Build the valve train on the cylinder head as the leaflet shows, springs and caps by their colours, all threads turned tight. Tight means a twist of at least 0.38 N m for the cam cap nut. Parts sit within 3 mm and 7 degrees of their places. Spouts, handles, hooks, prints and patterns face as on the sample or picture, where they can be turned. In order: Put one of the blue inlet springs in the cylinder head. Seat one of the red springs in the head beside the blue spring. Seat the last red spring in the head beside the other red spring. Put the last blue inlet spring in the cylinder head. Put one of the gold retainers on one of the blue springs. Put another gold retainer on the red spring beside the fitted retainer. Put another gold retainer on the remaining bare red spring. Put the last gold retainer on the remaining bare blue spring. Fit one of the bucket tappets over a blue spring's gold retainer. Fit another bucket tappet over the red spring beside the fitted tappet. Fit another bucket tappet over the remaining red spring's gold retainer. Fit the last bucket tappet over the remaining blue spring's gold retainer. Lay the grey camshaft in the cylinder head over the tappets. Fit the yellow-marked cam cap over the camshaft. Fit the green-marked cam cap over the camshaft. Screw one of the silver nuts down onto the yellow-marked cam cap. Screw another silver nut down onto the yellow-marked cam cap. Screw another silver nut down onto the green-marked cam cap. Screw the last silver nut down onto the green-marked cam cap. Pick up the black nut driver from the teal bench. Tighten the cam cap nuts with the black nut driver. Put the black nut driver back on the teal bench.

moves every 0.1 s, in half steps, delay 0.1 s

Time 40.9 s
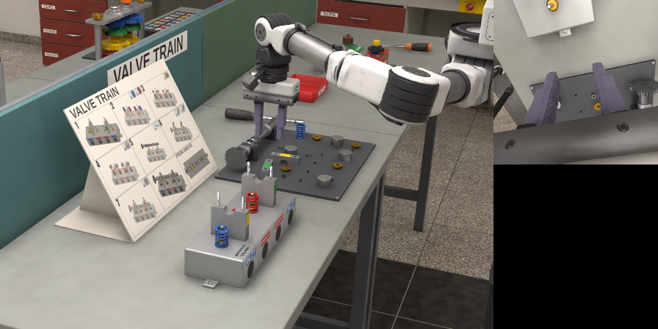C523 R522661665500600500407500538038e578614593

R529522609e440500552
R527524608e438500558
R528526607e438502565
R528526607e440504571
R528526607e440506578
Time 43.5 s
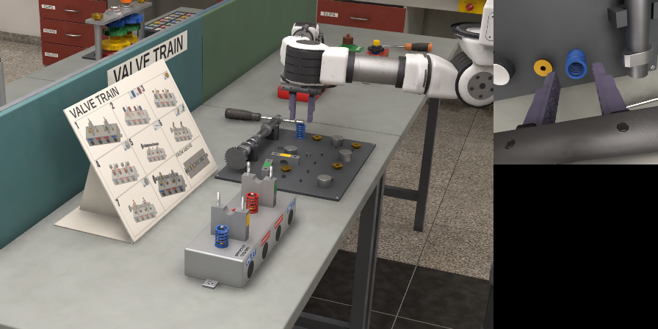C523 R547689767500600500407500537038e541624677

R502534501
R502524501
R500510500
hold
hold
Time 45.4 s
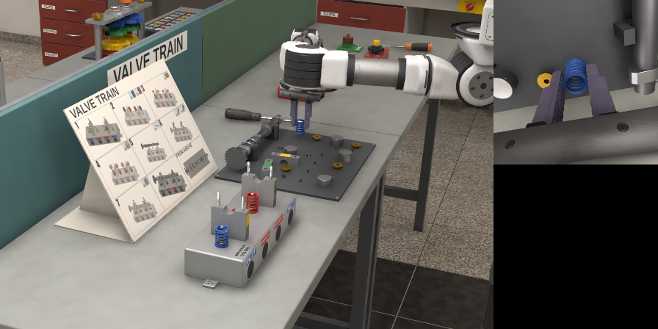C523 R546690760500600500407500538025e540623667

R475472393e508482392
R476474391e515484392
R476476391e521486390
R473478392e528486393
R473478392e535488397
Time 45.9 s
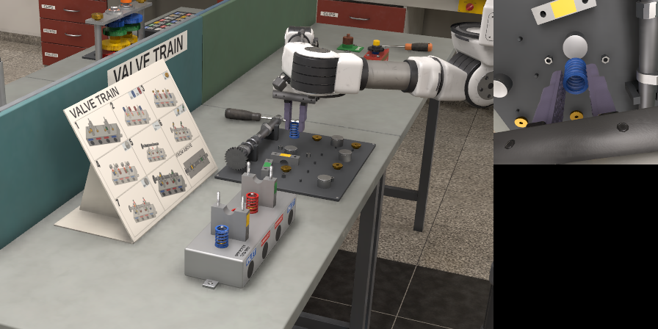C523 R540684734500600500407500537025e543619644

R476480391e541488399
R476480391e548488403
R474480390e553490406
R474482390e559494407
R474482390500500500500e561494416
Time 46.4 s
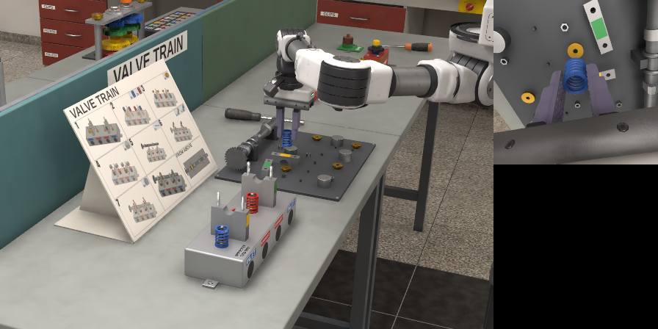C523 R533679706500600500407500538025e554617618

R473482392e565494425
R473482392e565496429
R474482390e569496434
R474482390499500502500e566498442
R474484390e564500450
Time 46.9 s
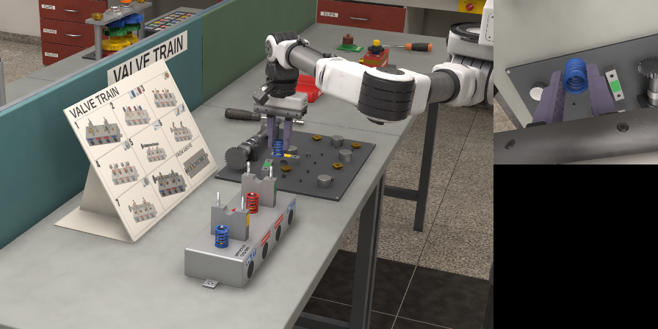C523 R527674677500600500407500538025e571615598

R473484392e560500457
R474486397e554496465
R478488409
R484490434
R490494459
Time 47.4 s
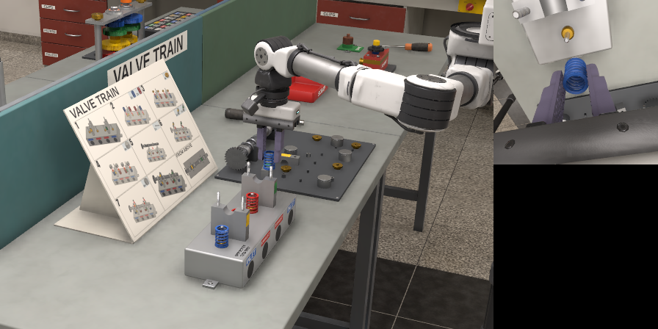C523 R520670648500600500407500538025e587616587

R494498480
hold
R500500500
hold
hold
R499510502
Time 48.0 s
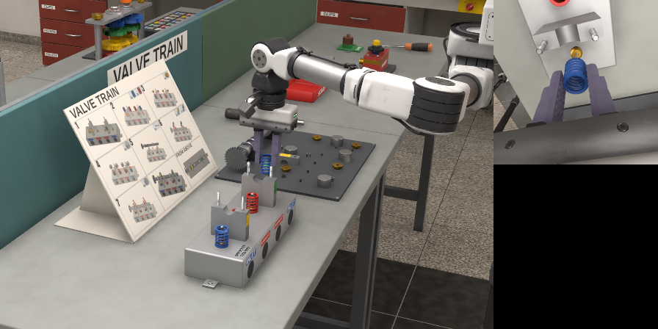C523 R519669644500600500407500538025e588616586

R499522502
R499532502
R499536502e499514497
R502538501e501512498
R502538501
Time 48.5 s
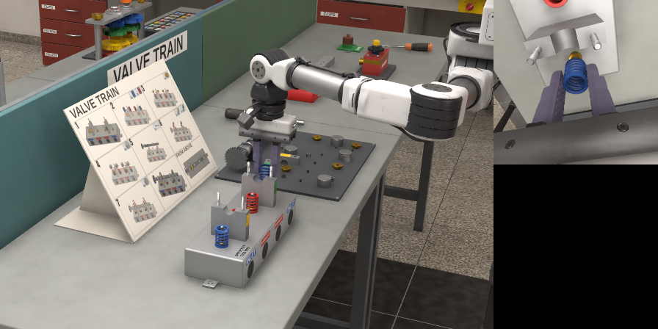C523 R519676645500600500407500538025e588619586

R500530500
R500522500
R500516500
R500514500
R500510500
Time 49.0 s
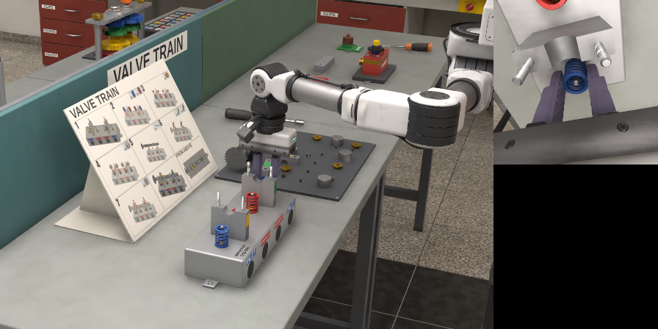C523 R519683645500600500407500538025e588622586

R500504500
hold
hold
R500502500500500500510
hold
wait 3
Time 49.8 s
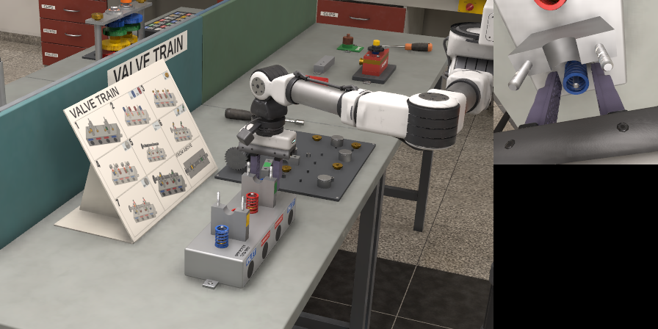C523 R519684645500600500407500538035e587623586

hold
R500488500
R501476503
R503460514
R507454530500500500503e488472509
R514464558e473474516
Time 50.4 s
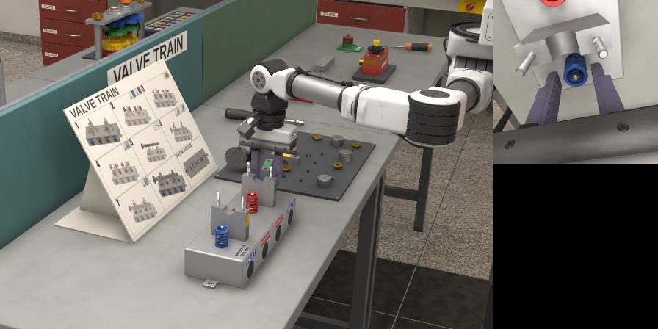C523 R519679646500600500407500538035e587621586

R520482583e462482524
R523502599e451496531
R524516602e444504538
R524526602501500498500e440508543
R525530600e438512547
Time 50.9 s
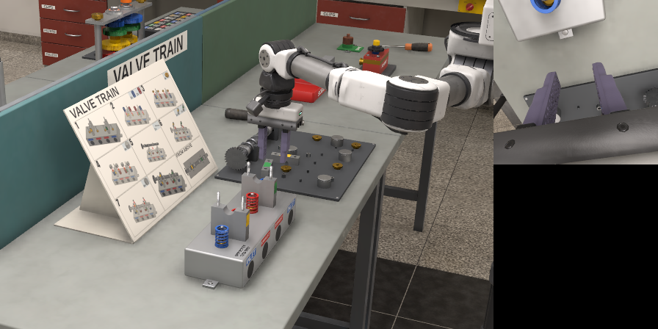C523 R524676666500600499407500538038e577617593

R523534599e440512552
R525538597
R525540597
R524540595
R520538585e448520565
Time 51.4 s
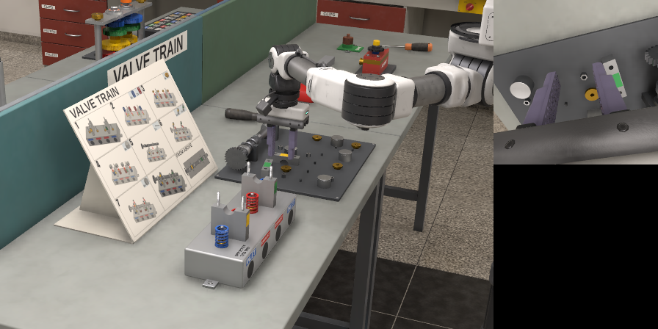C523 R530685692500600500407500538038e561621608

R518536574e459514559
R512526552
R508516533
R503506514
hold
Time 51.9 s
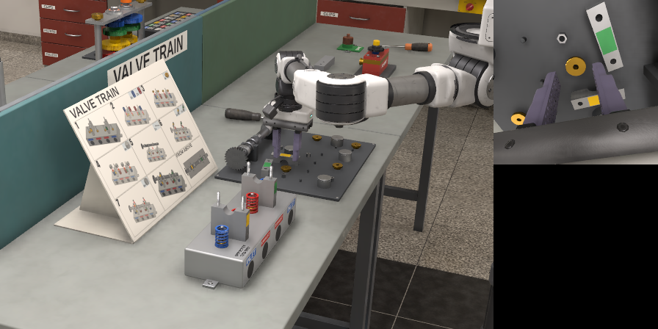C523 R534693709500600500407500538038e551626622

R500500500
hold
R500502500
R499516497
R500530496
R500534496
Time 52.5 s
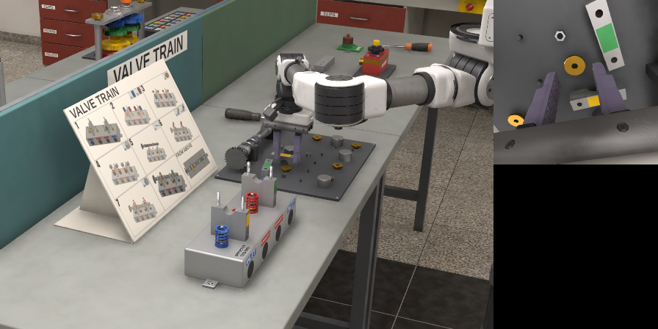C523 R534696709500600500407500538038e551627621

R501528498
R500518500
R500506500
hold
R500498500500500500462
R500500500
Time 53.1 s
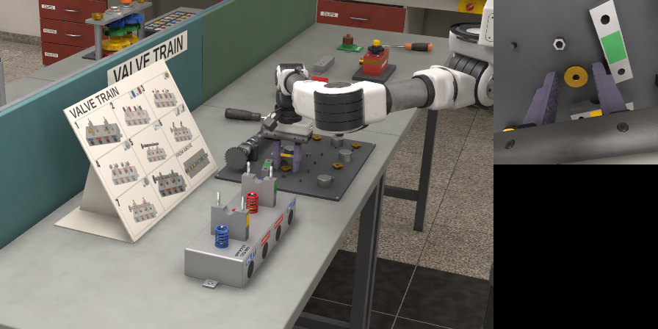C523 R534700709500600500407500538038e552630621

hold
hold
hold
hold
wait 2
R500486500
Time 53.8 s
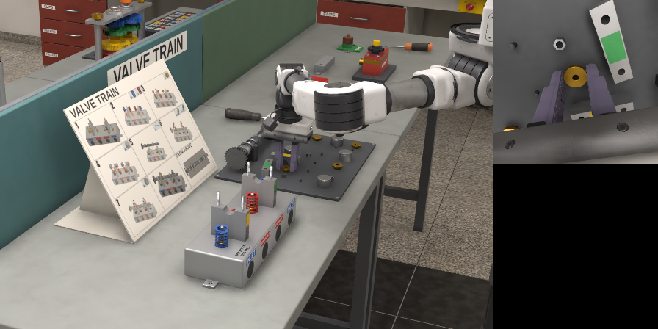C523 R534700709500600500407500538025e552630621

R498470496
R491450476e511468479
R485436456e523460463
R478428433e538456446
R474432416
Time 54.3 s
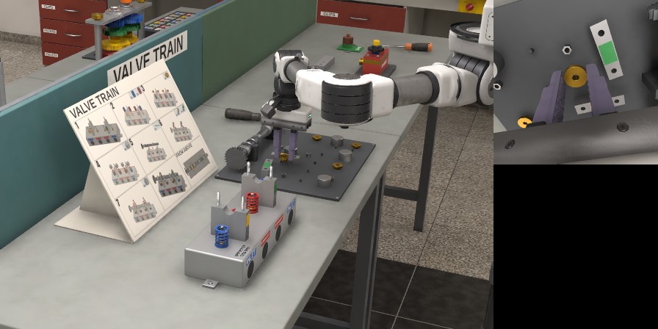C523 R532689703500600500407500538025e554624617

R471438407
R468446403
R468450400e556476443
R467454397e558476449
R467456397e556480455
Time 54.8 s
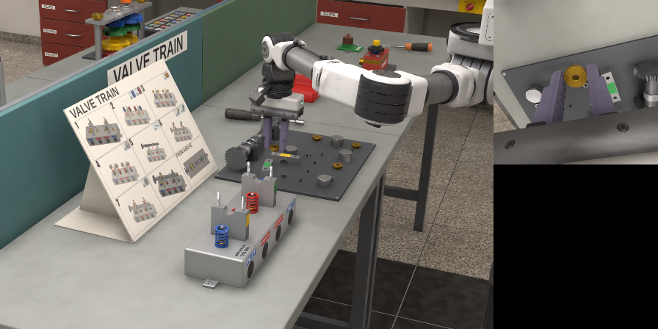C523 R524673675500600500407500538025e571616598

R467460397e553488460
R465462396499500502500e550490465
R465466394e547490470
R466470392e541492476
R466472392e537494478
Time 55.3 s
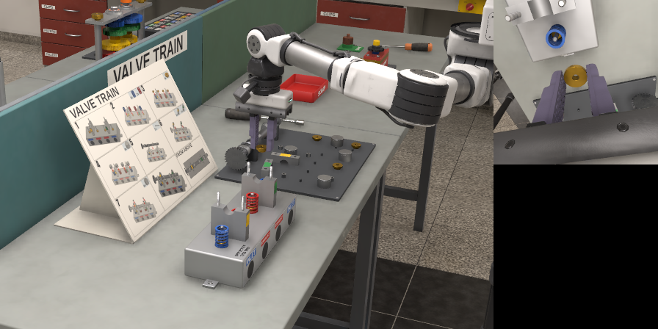C523 R516664651500600500407500538025e582614591

R466474392e529494483
R464478391e525498487
R465484389e517498492
R465490389e514498492
R465498389e507498497
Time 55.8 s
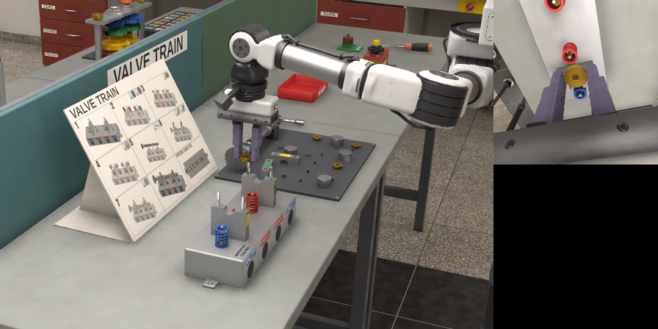C523 R507658622500600501407500538025e589613587

R465506389497500501500
R466520392
R468536400
R474556420e490526501
R480568445e493528500
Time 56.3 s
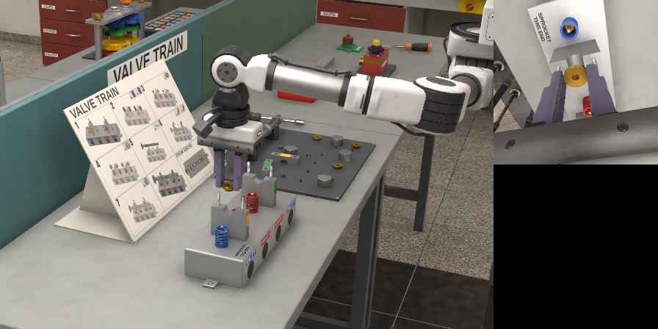C523 R499662595500600500407500538025e588616586

R489560472
R496542491
R499520497
hold
hold
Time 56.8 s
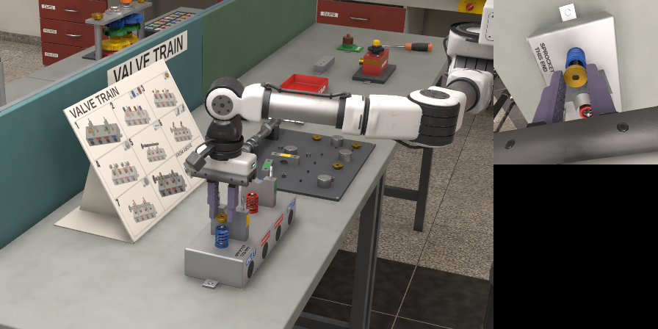C523 R497674589500600500407500538025e587622586

hold
R499508502
R499516502
R501520503
R500518500
R500516500
